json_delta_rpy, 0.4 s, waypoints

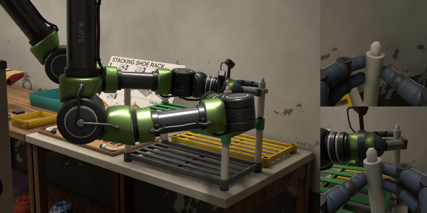R 495 -288 258, 92 38 -10, 39 -92 0, 14, tips 0 -15 144, 12 16 145, -12 16 146. L 686 -279 258, 90 -43 -11, -43 -90 -1, 14, tips 0 16 144, 12 -15 145, -12 -15 145. Base. Camera -610 -1019 541, 73 64 -22, 66 -75 1

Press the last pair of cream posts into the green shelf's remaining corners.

{"right": {"position": {"x": -0.2, "y": 0.5, "z": -9.2}, "grip": 0.00, "thumb": {"thumb_x": 0.0, "thumb_y": 26.9, "thumb_z": -13.7}, "index": {"index_x": 0.0, "index_y": -28.2, "index_z": -14.7}, "middle": {"middle_x": 0.0, "middle_y": -28.1, "middle_z": -14.6}}, "left": {"position": {"x": 0.0, "y": 0.3, "z": -11.8}, "rotation": {"roll": 0.0, "pitch": -0.1, "yaw": 0.0}, "grip": 0.00, "thumb": {"thumb_x": 0.0, "thumb_y": -28.0, "thumb_z": -13.0}, "index": {"index_x": 0.0, "index_y": 26.7, "index_z": -13.8}, "middle": {"middle_x": 0.0, "middle_y": 28.0, "middle_z": -15.0}}, "base": {"forward": 0.0, "left": 0.1, "turn_left": 0.0}}
